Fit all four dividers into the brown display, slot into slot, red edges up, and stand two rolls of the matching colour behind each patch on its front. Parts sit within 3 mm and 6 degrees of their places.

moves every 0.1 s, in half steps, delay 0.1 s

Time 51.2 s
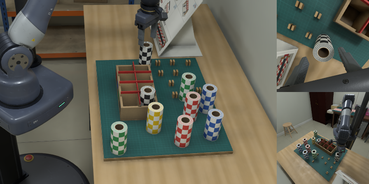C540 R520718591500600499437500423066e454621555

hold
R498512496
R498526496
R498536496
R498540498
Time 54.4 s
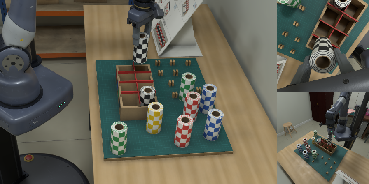C540 R511694549500600500437500423050e431607533

R476488388
R478506402
R484520420
R488536438
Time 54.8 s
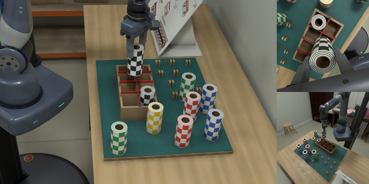C540 R506693526500600500437500423050e427606528

R490548456
R494548474
R496542488
R496524496
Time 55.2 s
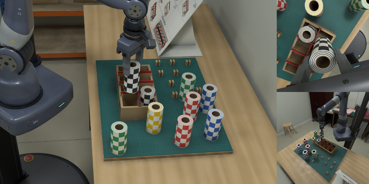C540 R504703518500600500437500423050e430607527

R498506500
hold
hold
R498504500
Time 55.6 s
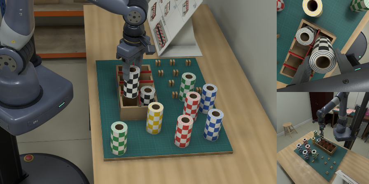C540 R504705518500600500437499423050e430607527

R498512502
R498524502
R498534502
R500548500
